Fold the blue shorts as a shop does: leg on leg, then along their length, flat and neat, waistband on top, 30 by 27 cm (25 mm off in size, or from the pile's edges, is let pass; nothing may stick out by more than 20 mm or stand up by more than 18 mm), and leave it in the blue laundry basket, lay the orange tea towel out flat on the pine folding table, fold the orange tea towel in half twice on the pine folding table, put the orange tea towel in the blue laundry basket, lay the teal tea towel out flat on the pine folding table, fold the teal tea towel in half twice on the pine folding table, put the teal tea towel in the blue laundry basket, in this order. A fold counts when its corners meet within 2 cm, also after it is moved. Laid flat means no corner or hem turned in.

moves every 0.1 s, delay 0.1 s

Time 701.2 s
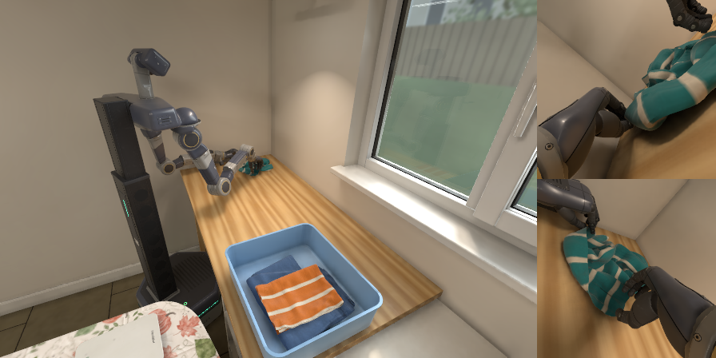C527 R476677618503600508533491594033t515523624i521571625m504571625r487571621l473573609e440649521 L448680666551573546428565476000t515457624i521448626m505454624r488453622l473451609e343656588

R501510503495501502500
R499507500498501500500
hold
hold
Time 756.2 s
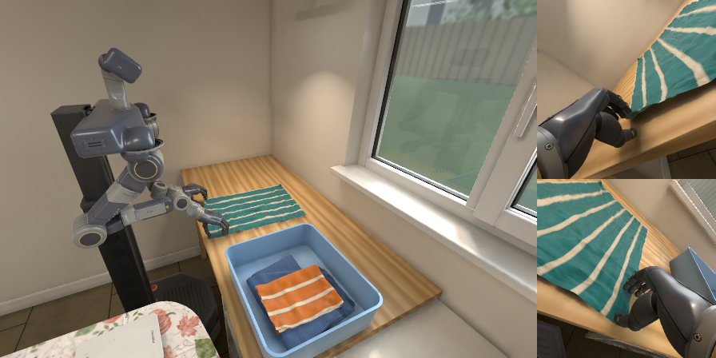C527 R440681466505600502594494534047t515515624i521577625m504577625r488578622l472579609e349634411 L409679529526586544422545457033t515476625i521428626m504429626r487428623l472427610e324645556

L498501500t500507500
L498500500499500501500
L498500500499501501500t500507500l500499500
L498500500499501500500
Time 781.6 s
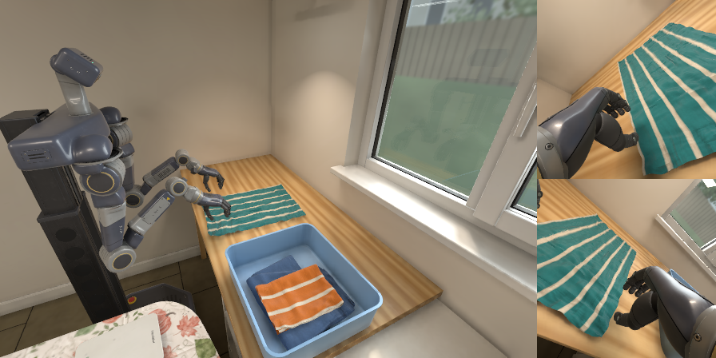C527 R444660469516598507590483541047t515516625i521577625m504577625r488578622l472579609e369657406 L427664535509599504410510459045t515483624i521424626m504424625r487423622l472421609e336657504

hold
R502508503499501502500t500503499i500499500r500499500 L498506501499501502500
R505516505498502504500t500508499i500497500m500498500 L498512501498502504500
R506520507498503505500t500503499i500500501m500499500 L499515501498503504500
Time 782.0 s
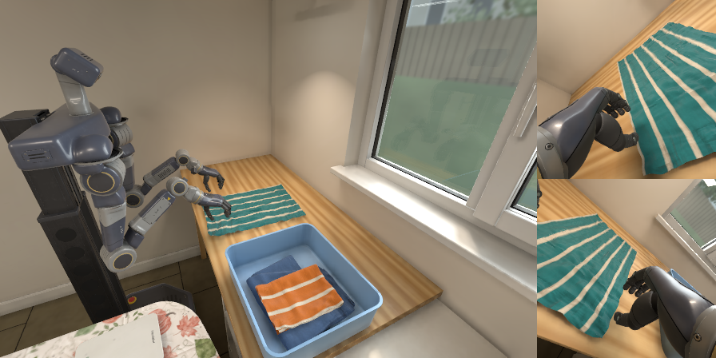C527 R445663470514599506590485540045t515517624i521577625m504577625r488577622l472579609e371657407 L427666535507600503409508459045t515483624i521424626m504424625r487423622l472421609e336657504

R506521506498503505500t500498500i500500501 L499516501498503504500
R505521505498502505500 L499517501498502503500
R504520505498501505500 L499516501499501502500
R504520504498501504500 L499517500
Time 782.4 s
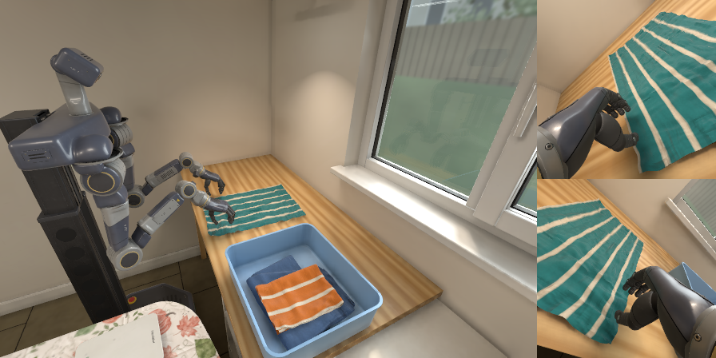C527 R448672473506600502593494537044t515518624i521577626m504576625r488577622l472579609e375657409 L427673536502600500407502463045t515483624i521424626m504424625r487423622l472421609e336657504

R503520503498500504500 L499517499
R501512502 L499510499
hold
hold
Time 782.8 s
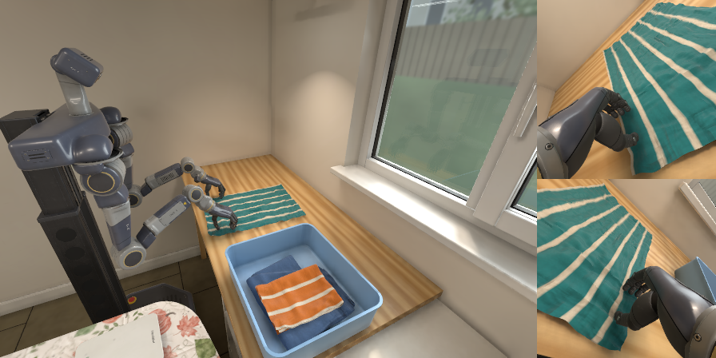C527 R449679474501600500593499537044t515517624i521577626m504576625r488577622l472579609e376657409 L427679536501600500407501463045t515483624i521424626m504424625r487423622l472421609e333657504

hold
hold
L499500500
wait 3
R499502500 L499502499
R499506500 L499507499
R499506499 L500509499
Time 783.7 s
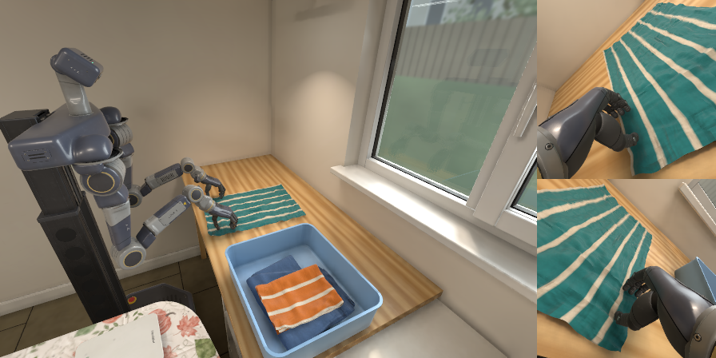C527 R449679474501600500593499537044t515517624i521577626m504576625r488577622l472579609e376657409 L427680536501600500407501463045t515483624i521424626m504424625r487423622l472421609e333657505

R499501499 L500506499
L499503500
R499500500 L499503500t500499500
R500502500 Li500499499
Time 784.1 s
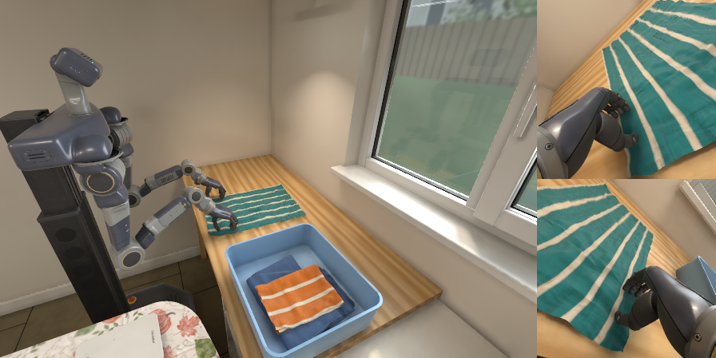C527 R449680474501600500593499537044t515517624i521577626m504576625r488577622l472579609e375657409 L427682536501600500407501463045t515484624i521424626m504424625r487423622l472421609e332657505

R500502500
Lt500498500
hold
hold
R498500499 L497502499
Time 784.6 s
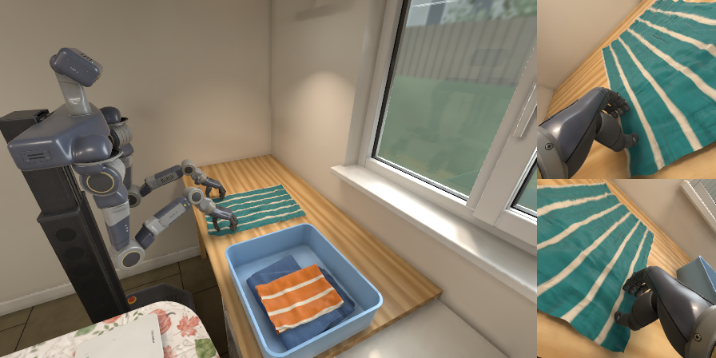C527 R449681474501600500593499537044t515517624i521577626m504576625r488577622l472579609e375657409 L427682536501600500407501463045t515484624i521423625m504424625r487423622l472421609e332657505

R497501497 L495502496
R495502495 L493502493t500498500
R494501493 L491502492
R493502492500499500500i500500499 L489502491500499500500t501501501
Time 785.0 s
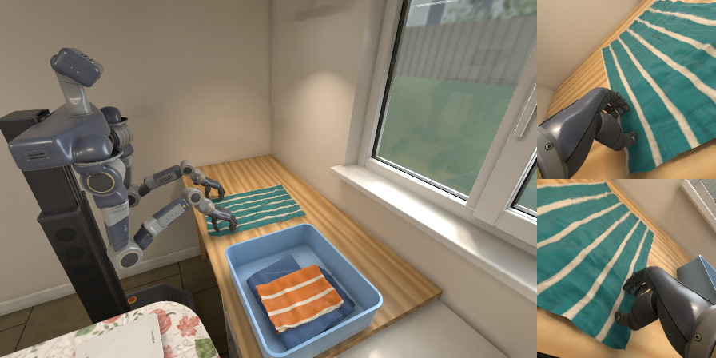C527 R447682473501600500593499537044t515518624i521577626m504576625r488577622l472579609e372657408 L425682534501600500407501463042t514480624i521423625m504423625r487423622l472421609e329657505

R493502491t499500500 L488502490t502503501
R492502491500499500500 L488503489500499501500t502504501
R492502491 L488503488500499501500
R491502490500499500500t499497501 L488503488t502506500
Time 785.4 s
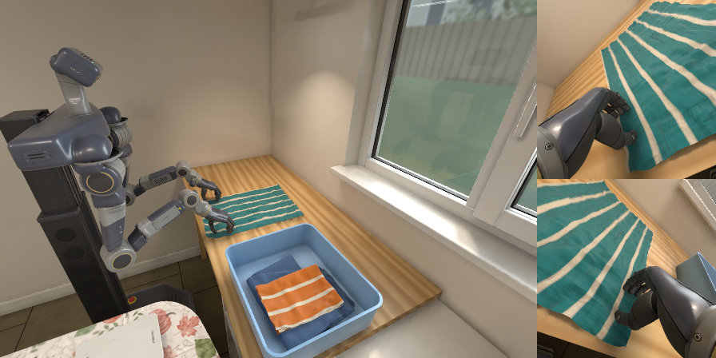C527 R445682470501600501592499538043t516519624i521576625m504576625r488577622l472579609e368657406 L421682531501600501408501462040t514479624i521423625m504423625r487423622l472421609e324657507

R491502490500498500500t499497501 L487503488500499500500t502507500
R492502490t499496501 L487503489
R492502491499499500500 L488502489500499500500t501506501
R492502491t498495500 L488502489t501506501
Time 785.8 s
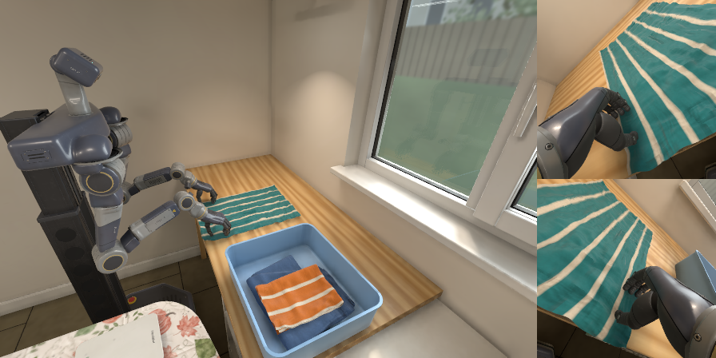C527 R441681465501600501592499540043t515519624i521577625m504576625r488577622l472579609e361655404 L416682525501600501408502460043t515481624i521423625m504424625r487423622l472421609e316655510

R492502491500499500500 L489503490500499500500t501506501
R493502492 L490503491
R494502494500499500500 L491503492499499501500
R496502496 L493503495
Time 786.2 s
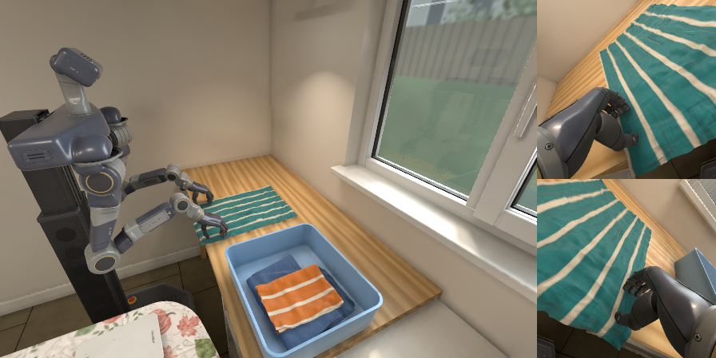C527 R439682462501600500591499541045t514517624i521577625m504576625r488577622l472579609e358654403 L412681522502600501409502459044t515483624i521423625m504424625r487423622l472421609e313654511

L496503497
Rt500497500
R499502499
hold
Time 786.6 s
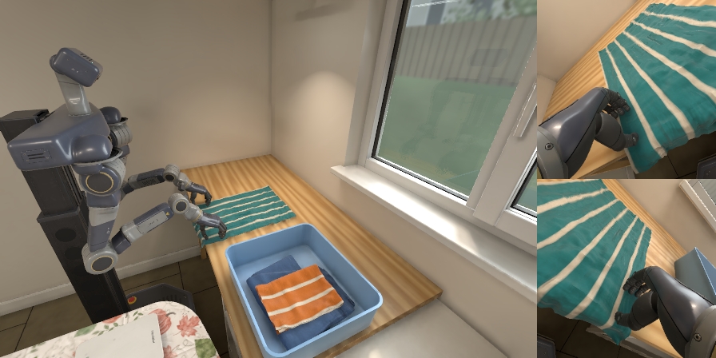C527 R438682461501600500591499541045t514517624i521577625m504576625r488577622l472579609e356654403 L411682521501600500409501458045t515483624i521423625m504424625r487423622l472421609e312654512

Rt500498501
hold
Rt501498501
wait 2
Lt501504501m500499501
hold
Re495499504
Lt501503500
R498497499t501488499i500508500m500509500r500509500l501508500e496499505 L498498499t501513499i500492500m500489500r500492500l500491500
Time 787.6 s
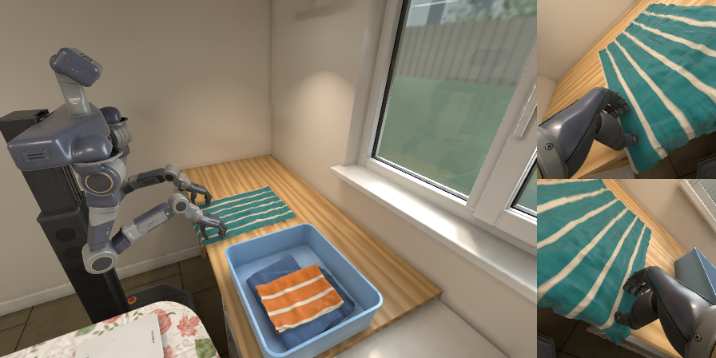C527 R438681461501600500591499541045t515517625i521577625m504576625r488577622l472579609e356654404 L411681521501600500409501458044t515483625i521423625m504424626r487423622l472421609e312654512

R497486499t501482499i500513500m500513500r500513500l501512499e500500504 L497488499t502520499i500487501m500482500r500487500l500487499
R497479498502500497500t500486499 L496480498502500496500t500515499m500484499
R495481495504500492500t499496500i500506500 L493480498505500491500t499504500i500494500m500495499
R492485491506500488500l500501500 L489484497506500488500t499497500m500502500
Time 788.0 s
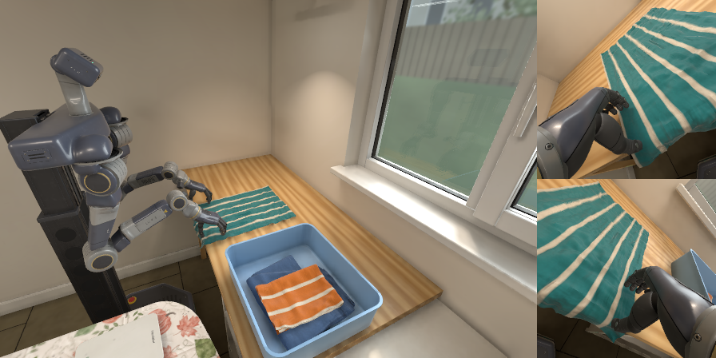C527 R437676461504600502591495541072t516501624i521589625m504588625r488589622l473591608e351653404 L410676520505600502409505458076t516500624i521411626m504407625r487411622l472409608e308653513

R490487488507500486500t500503500 L486487496506500487500t499496500
R490489486506500486500t500502500 L485489495506500487500
R490492486506500487500 L485492495506500487500
R489495487506500487500 L485495496506500487500
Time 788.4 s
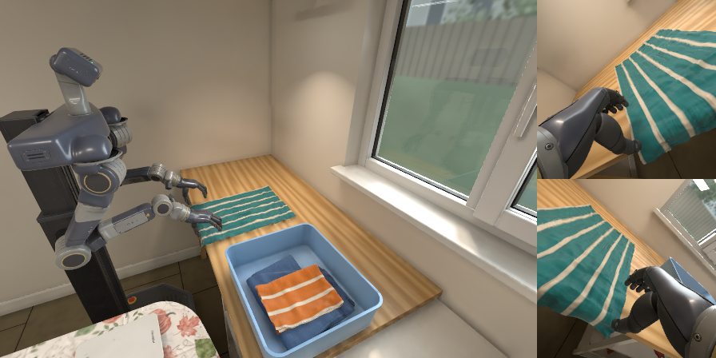C527 R434671456522597510588476540070t515504624i521589625m504589625r488590622l473591608e336645399 L405671519522597510412524460071t515496624i521411625m504410625r487410622l472408608e296647518

R488499489506500487500 L485498495506500487500e467474503
R487501490507500486500 L484501494507499487500e470474496
R484503491507500486500 L483504493507499487500e472474490
R482504491506500487500 L482505491506500487500
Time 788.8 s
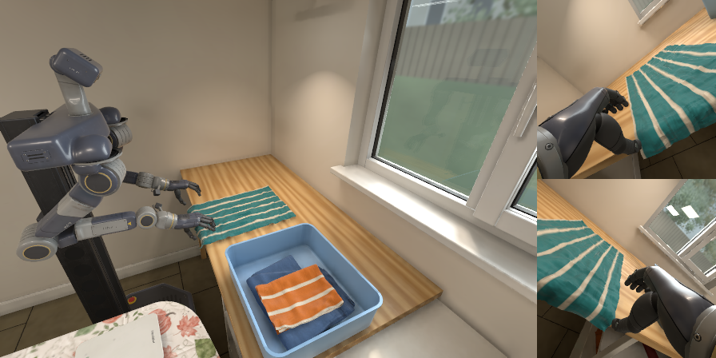C527 R429669451543588519580453537070t515504624i521589625m504589625r488590622l473591608e317624395 L398669518543588520420547463071t515496624i521410625m504410625r487410622l472408608e278632518

R482506492506500487500 L482507490506501487500
R484507493507500487500 L485507491506500487500
R487508495507499487500 L488507493506500486500
R491509497507499487500e500502506 L492509495506500486500
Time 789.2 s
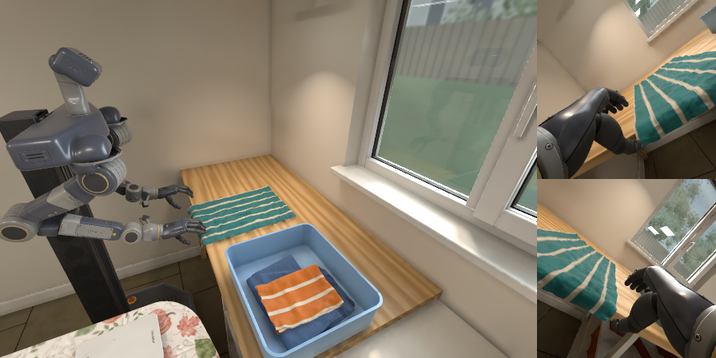C527 R421672448559576527569435531070t515504624i521589625m504589625r488590622l473591608e310615401 L391672514559576528431565468071t515496624i521410625m504410625r487410622l472408608e274627522

R495512498507500487500e506512501 L496512497506500487500
R498518498506500486500e511521500 L499517498507500487500
R500524499506500486500e516527503 L500524499507500487500
R501521499505500490500 L500521500505500490500
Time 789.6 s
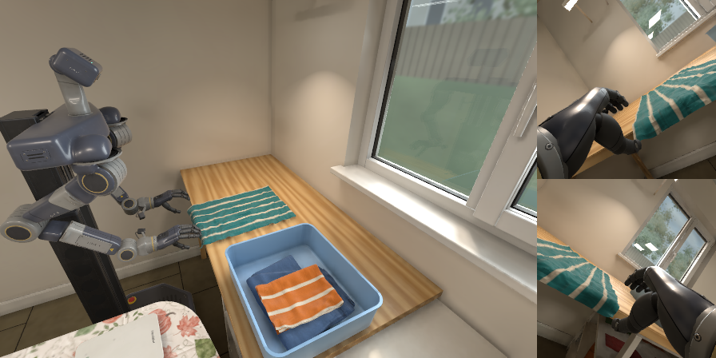C527 R419677448572561533556421526070t515504624i521589625m504589625r488590622l473591608e312620401 L389677513572561533444579475071t515496624i521410625m504410625r487410622l472408608e279631525

R501510500 L501510500502500495500
L500503500
R500500500500500500500
hold
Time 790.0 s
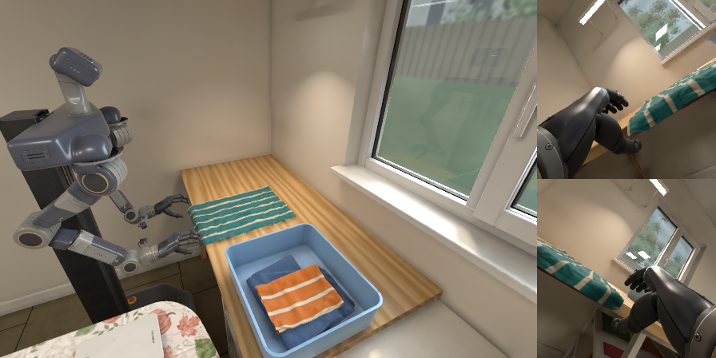C527 R420682448577553535548415522070t515504624i521589625m504589625r488590622l473591608e317626402 L390682513578552535452585478071t515496624i521410625m504410625r487410622l472408608e283636526

R500500500
hold
L501500500
hold
R501501500 L501500499
hold
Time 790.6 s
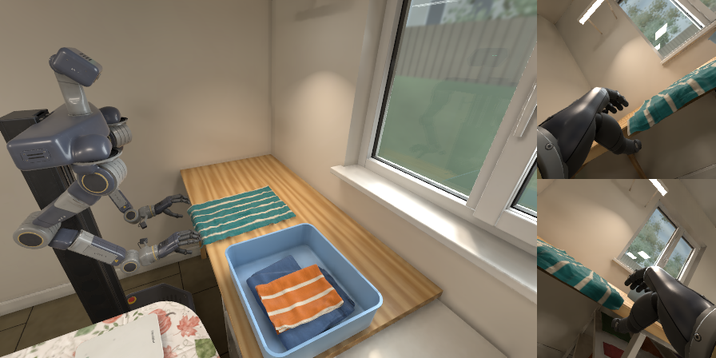C527 R420682448577553535548415522070t515504624i521589625m504589625r488590622l473591608e316626402 L390682513577553535452585478071t515496624i521410625m504410625r487410622l472408608e283636525

hold
hold
R503502501501500499500 L503503502500500499500
R507505503501500497500 L507505504501500497500
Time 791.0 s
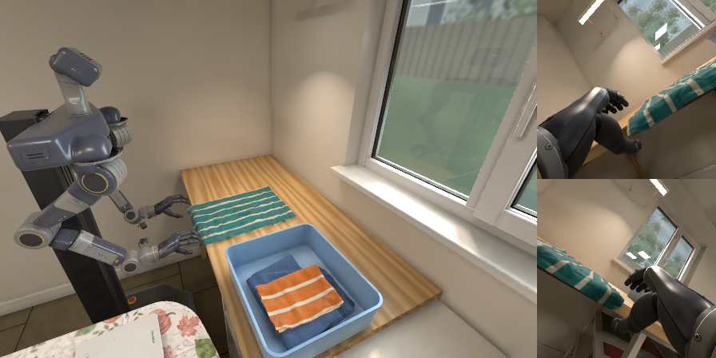C527 R420682448578552535547415522070t515504624i521589625m504589625r488590622l473591608e317627403 L390683513578552535453585478071t515496624i521410625m504410625r487410622l472408608e284636525

R508506504501500497500 L508505504502500497500
R508505503502500497500 L508505503502500497500
R508504503502500497500 L508504503502500497500
R509503504502500497500 L507503503501500497500
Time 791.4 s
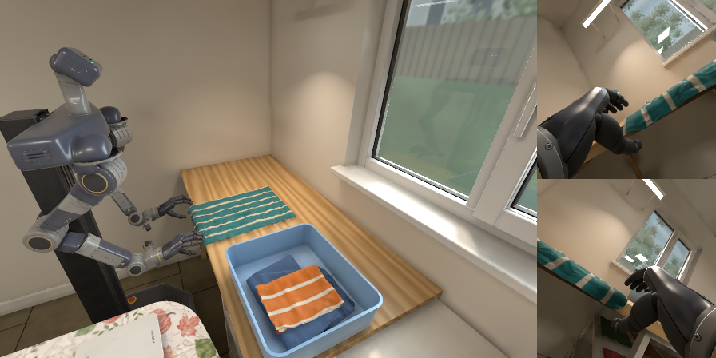C527 R424684450580547537543412520070t515504624i521589625m504589625r488590622l473591608e321632404 L394685515580547537457588480071t515496624i521410625m504410625r487410622l472408608e288640525

R509501504501500498500 L508501504501500498500
R510500504500500498500 L509500505501500499500
R510499505 L510499504
R510499505501500500500 L509499504500500499500
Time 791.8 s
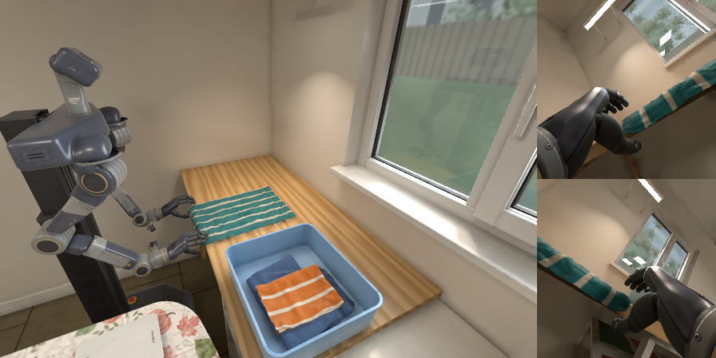C527 R428685452581545537540411519070t515504624i521589625m504589625r488590622l473591608e324636405 L398685517581545537459589481071t515496624i521410625m504410625r487410622l472408608e290641525

R508498503501500500500 L507498503
R505497502 L505497502
R502494501 L502494501500500501500e496498497
R499491499499500502500 L499491499499500502500
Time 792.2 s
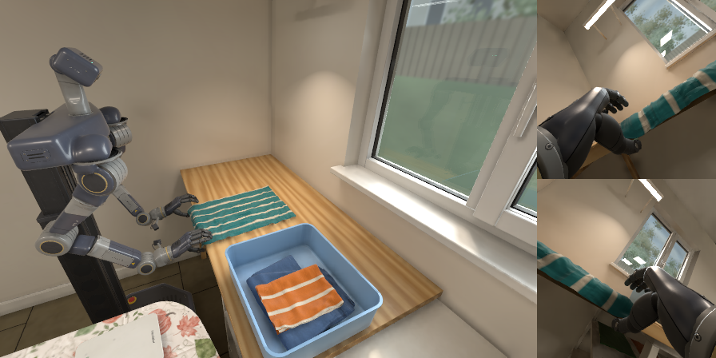C527 R431683453581544537540410519070t515504624i521589625m504589625r488590622l473591608e325637405 L400683518581545537459589481071t515496624i521410625m504410625r487410622l472408608e290642524

R498490499498500504500 L498489499498500503500
R498489499497500505500 L498489499498500505500
R497489499497500506500 L499489500497500507500
R498490498497500507500 L500490500497500507500
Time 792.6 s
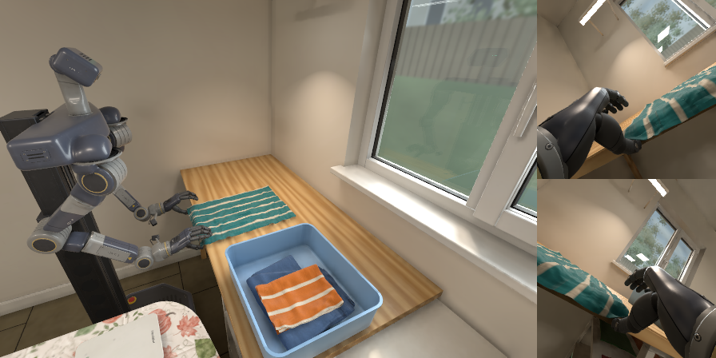C527 R430679453578552535547415522070t515504624i521589625m504589625r488590622l473591608e321632404 L400679518577552535452585478071t515496624i521410625m504410625r487410622l472408608e286638524

R499494499498500505500 L500494499498500504500
L500498499
hold
R500500499
Rt500505500i500495500m500496500r500496500l500494501 Lt500495500i500505500m500504500r500504500l500504501
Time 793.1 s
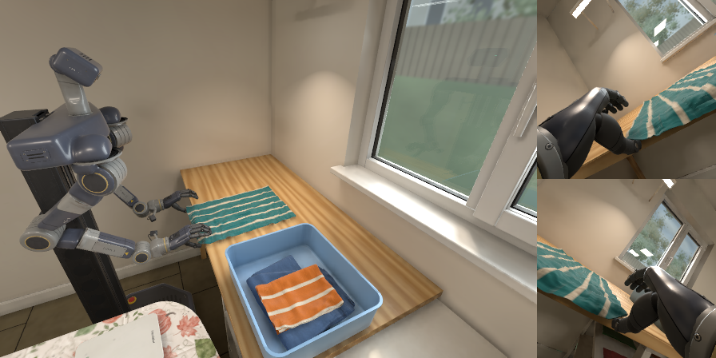C527 R429677452575556534551417523070t515504624i521589625m504589625r488590622l473591608e319630403 L399678518575556534449583476071t515496624i521410625m504410625r487410622l472408608e284637524

R500500500499500501500t500506500i500494500m500495500l500492501 L500500500500500502500t500494500m500505500r500505500l500505501
R501501500499500503500i500494500m500495500r500495500 L500501500499500503500t500494500i500505500m500505500r500505500l500505500
R501502500498500503500t500505500i500494500m500495500r500495500l500495500 L501501500498500503500t500495500i500505500m500505500r500505500l500504500
R501501500498500503500t500505500i500495500m500495500r500495500l500496500 L501501500498500503500t500495500i500505500m500505500r500505500l500504500
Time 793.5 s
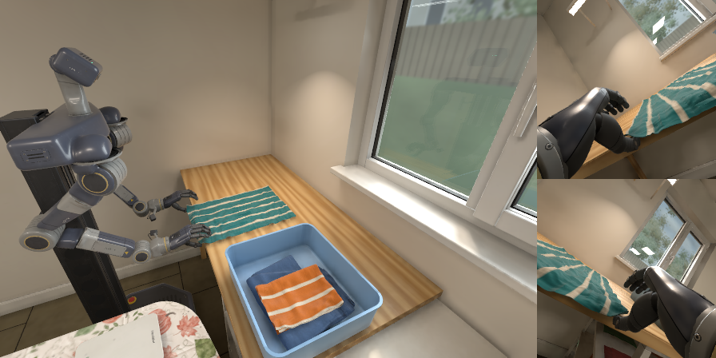C527 R430678452573559533554419525058t515510624i521582625m504583625r488584622l473583609e319629403 L400678518574559534447581475059t515490624i521416625m504416626r487416622l472415609e284636524

R501501500499500504500i500495500m500495500r500495500l500496500 L501501500498500504500t500495500i500505500m500505500r500505500l500505500
R501501500499500504500t500504500i500495500m500495500r500495500l500496500 L500501500499500504500t500496500i500505500m500505500r500505500l500505500
R501501500498500503500t500504500i500495500m500495500r500495500l500496500 L500501499499500503500t500496500i500505500m500505500r500505500l500504500
R501501500498500503500t500504500i500496500m500495500r500495500l500496500 L500500499498500503500t500496500i500505500m500505500r500505500l500505500
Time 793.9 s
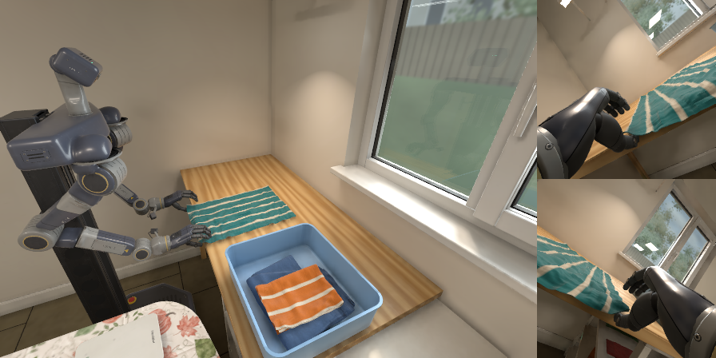C527 R430679452570564532558423527047t515515624i521576625m504577625r488578622l473577609e318629402 L400679518570564532442577474047t515485624i521423625m504423626r487422622l472421609e283636523

R501501500499500503500t500504500i500495500m500495500r500495500l500496500 L501500500498500503500t500496500i500505500m500505500r500505500l500505500
R501500500499500503500t500504500i500496500m500495500r500495500l500496500 L501501500498500503500t500496500i500505500m500506500r500505500l500505500
R500500500498500504500t500504500i500496500m500495500r500494500l500496500 L500501500498500504500t500496500i500505500m500506500r500505500l500505500
R500501500498500504500t500504500i500496500m500495500r500494500l500496500 L500500500499500504500t500496500i500505500m500506500r500505500l500505500
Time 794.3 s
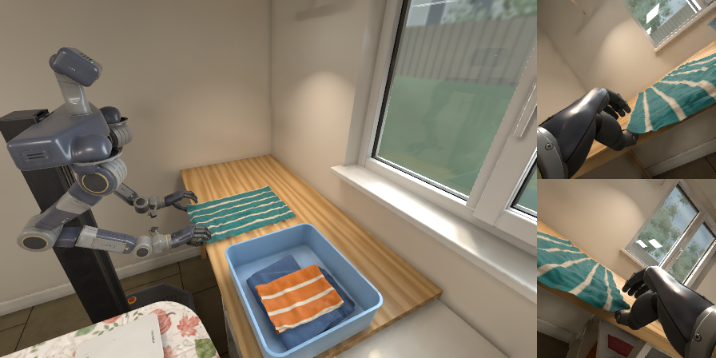C527 R430679452566568530562427529036t515520624i521571625m504571625r488572622l473572609e318628402 L400679518567568530438573471036t515480624i521429625m504429626r487428622l472427609e281635521

R501501500498500503500t500504500i500496500m500495500r500495500l500495500 L500501499499500503500t500496500i500505500m500506500r500505500l500505500
R501501500498500503500t500504500i500496500m500495500r500494500l500495500 L500501499498500503500t500496500i500505500m500506500r500505500l500505500
R500500500499500503500t500504500i500496500m500495500r500494500l500495500 L499500500498500504500t500496500i500505500m500506500r500505500l500505500
R499500499499500503500t500504500i500496500m500495500r500494500l500495500 L499500500499500503500t500496500i500505500m500506500r500505500l500505500
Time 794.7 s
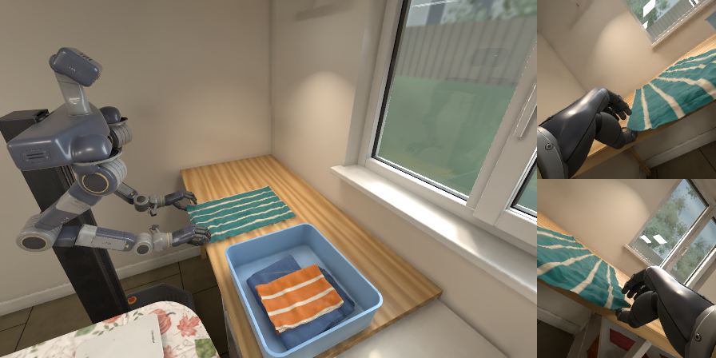C527 R430680453563572529565431530026t515524624i521566625m504565625r488564622l473566609e318628401 L399680518563572529434569469025t515475624i521435625m504437626r487435622l472433609e280634520

R498500499498500504500t500504500i500496500m500495500r500494500l500495500 L499500499499500503500t500496500i500505500m500506500r500505500l500505500
R498501499498500504500t500505500i500496500m500495500r500494500l500495500 L499500498498500503500t500496500i500505500m500506500r500505500l500505500
R499501499499500503500t500505500i500496500m500495500r500494500l500495500 L499500499498500504500t500496500i500505500m500506500r500505500l500505500e496498492
R499500499498500503500t500505500i500496500m500495500r500494500l500495500 L499500499498500504500t500495500i500505500m500506499r500505500l500506500
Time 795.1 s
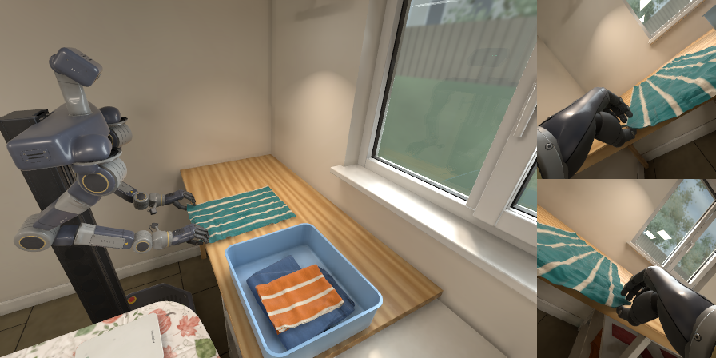C527 R429680452559576527569435532017t515529624i521562625m504559625r488558622l472561609e318627401 L399680517560576527431566468015t516472624i521440625m504443626r487440622l472439609e280634518

R499500499498500503500t500505500i500495500m500495500r500494500l500495500 L498500499499500503500t499495500i500505500m500506499r500505500l500506500
R499500499499500503500t500505500i500495500m500495500r500494500l500494500 L498501499499500503500t499495500i500506500m500506500r500505500l500506500
R498500499499500504500t500505500i500495500m500495500r500494499l500494500 L499500500498500503500t500495500i500506500r500505500l501506500
R498500499498500504500t500505500i500495500m500495500l500494500 L499500499498500503500t500495500i500506499m500504500r500505500l501506500
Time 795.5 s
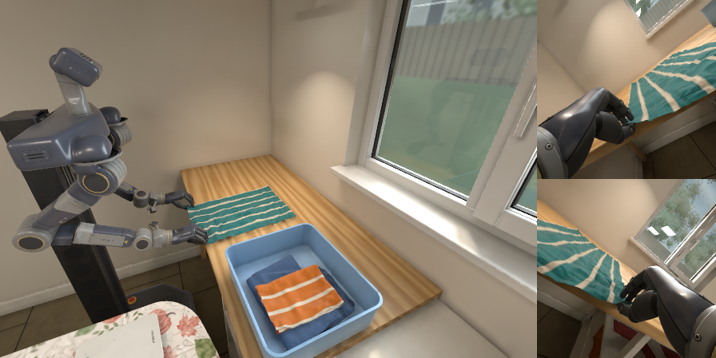C527 R428680452555580525572440533004t516535624i521555625m504552625r488550622l472553610e317627399 L398680517555580525428561466001t515465624i521447626m504451626r487447622l472447609e278633515

R499500499t499505500i500495500m500495500 Lt500495500i500506498r500506500
Rt499505500i500495500m500495500r500499500 L499500499500500501500t500494500
Rt500506500i500494499 Lt500493499
Rt500508499i500494498 L500500500t500496499i499500500
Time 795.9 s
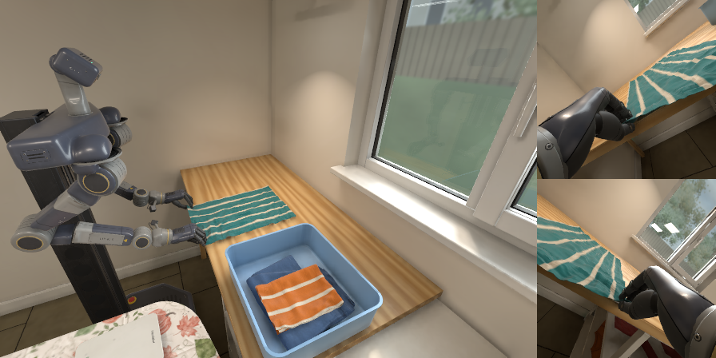C527 R428680452553581524574441534000t515537626i521552626m504549627r488547621l472550609e317626399 L397681516553581524427559466000t515463625i522450625m504451626r487453622l473451609e278633514

Rt501509497m500496498 Lt501485495i499507498m500505498
Rt502521492i499489496m501493496 Lt503474490i498513495m501508496
Rt504532485i498485493m501490494 Lt504467484i498517492m501510494
Rt505535483i498483492m501490494 Li498517492
